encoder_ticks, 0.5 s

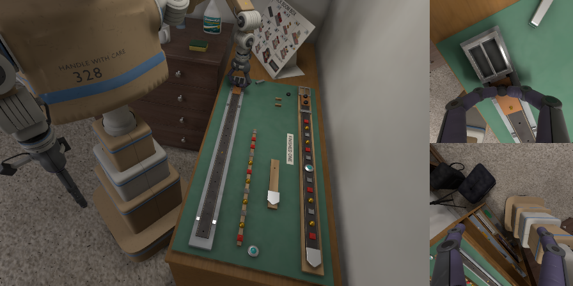R joints 129 35 -116 130 -68 22 3, 307 -236 214, 0 1 -100, -100 1 0, 126, tips 0 -74 146, 0 74 147. L joints 62 111 -97 119 -55 -7 -68, 119 554 37, 0 0 -100, 96 29 0, 13, tips 0 16 130, 0 -13 131. Torso joints 513. Base. Camera 772 -194 757, -47 45 -76, 65 76 4
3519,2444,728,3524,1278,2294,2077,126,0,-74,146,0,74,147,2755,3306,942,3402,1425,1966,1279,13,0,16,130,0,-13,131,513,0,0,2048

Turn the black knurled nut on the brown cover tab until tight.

3518,2444,727,3525,1279,2292,2077,126,0,-74,146,0,74,147,2712,3300,965,3398,1445,1971,607,1,0,9,126,0,-2,124,514,0,0,2048
